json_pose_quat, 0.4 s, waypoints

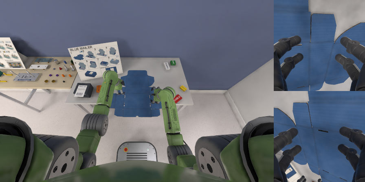R 511 -141 78, 47 14 -87, -88 7 -47, 72, tips 18 -45 147, 18 43 146, -18 44 147, -18 -44 147. L 587 133 64, 26 -14 -95, 97 6 26, 68, tips 18 44 147, 18 -40 147, -18 -39 147, -18 40 147. Base. Head 0 58. Camera 100 0 805, 53 0 -85, 0 -100 0
{"right": {"position": [0.511, -0.141, 0.078], "rotation": [0.224, -0.673, 0.695, -0.120], "gripper": 0.072, "thumb": [0.018, -0.045, 0.147], "index": [0.018, 0.043, 0.146], "middle": [-0.018, 0.044, 0.147], "ring": [-0.018, -0.044, 0.147]}, "left": {"position": [0.587, 0.133, 0.064], "rotation": [0.145, 0.686, 0.712, 0.040], "gripper": 0.068, "thumb": [0.018, 0.044, 0.147], "index": [0.018, -0.040, 0.147], "middle": [-0.018, -0.039, 0.147], "ring": [-0.018, 0.040, 0.147]}, "base": [0.000, 0.000, 0.000], "head": [0.000, 1.012]}

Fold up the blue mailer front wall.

{"right": {"position": [0.377, -0.069, 0.062], "rotation": [0.214, -0.677, 0.676, -0.198], "gripper": 0.067, "thumb": [0.018, -0.042, 0.146], "index": [0.018, 0.041, 0.146], "middle": [-0.018, 0.041, 0.147], "ring": [-0.018, -0.041, 0.147]}, "left": {"position": [0.569, 0.040, 0.031], "rotation": [0.011, 0.704, 0.710, 0.002], "gripper": 0.076, "thumb": [0.018, 0.046, 0.147], "index": [0.018, -0.047, 0.147], "middle": [-0.018, -0.046, 0.147], "ring": [-0.018, 0.046, 0.147]}, "head": [-0.002, 1.011]}
